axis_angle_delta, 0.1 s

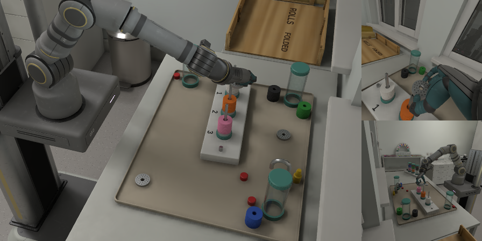R 569 137 162, -12 48 -87, 97 26 1, 22, tips 13 15 91, 14 62 91, 5 37 53. Base. Camera 687 -839 969, -20 68 -70, 96 28 0

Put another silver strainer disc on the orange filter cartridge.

position: -1.5 0.5 0.0; rotation: 0.05 0.95 0.29 0.5; gripper: 0.7; thumb: 0.1 0.8 -0.2; index: 0.1 -0.9 -0.3; middle: 0.0 0.0 0.0
base: 0.0 0.0 0.0
